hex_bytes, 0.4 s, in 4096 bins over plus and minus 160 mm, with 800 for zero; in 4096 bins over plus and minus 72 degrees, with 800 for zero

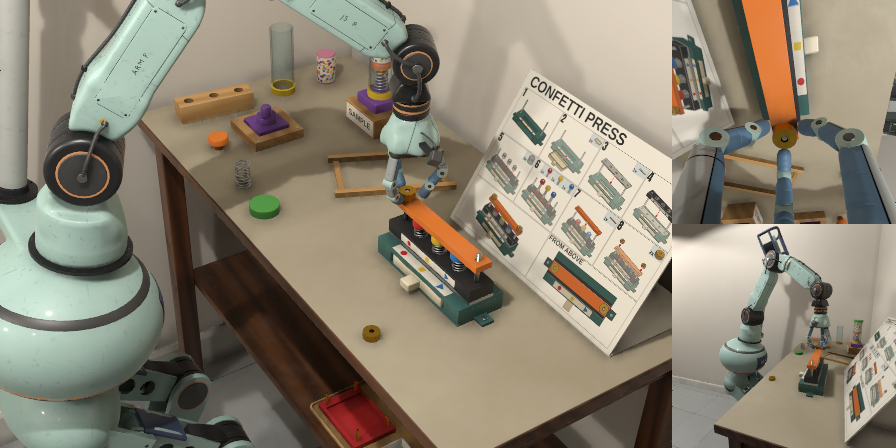R 120 991 1446, 0 100 1, -99 0 13, 37, tips 0 -27 146, 23 13 147, -23 13 147. Camera 1895, 0 59 81, 100 0 0

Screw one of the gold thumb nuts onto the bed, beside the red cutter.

8038047FE8018057EDCC98008358007D37EC7FD8337DB7FF
